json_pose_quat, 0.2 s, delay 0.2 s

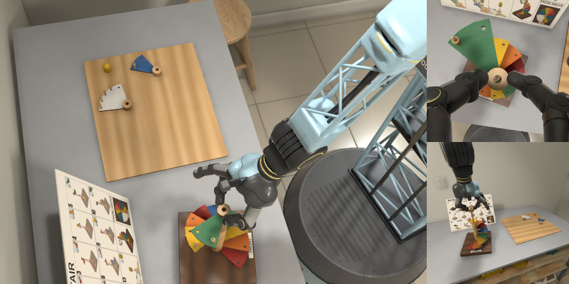R 696 -2 301, 44 -8 -90, -11 -99 3, 22, tips 0 -24 175, 30 95 176, 0 21 178, -30 95 176. Camera 987 344 1433, -27 -39 -88, -88 47 6
{"arm": {"position": [0.696, -0.002, 0.301], "rotation": [0.030, 0.972, -0.051, 0.226], "gripper": 0.022, "thumb": [0.000, -0.024, 0.175], "index": [0.030, 0.095, 0.176], "middle": [0.000, 0.021, 0.178], "ring": [-0.030, 0.095, 0.176]}}

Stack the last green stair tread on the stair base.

{"arm": {"position": [0.696, -0.001, 0.278], "rotation": [0.030, 0.972, -0.050, 0.227], "gripper": 0.008, "thumb": [0.000, -0.011, 0.171], "middle": [0.000, 0.001, 0.170]}}
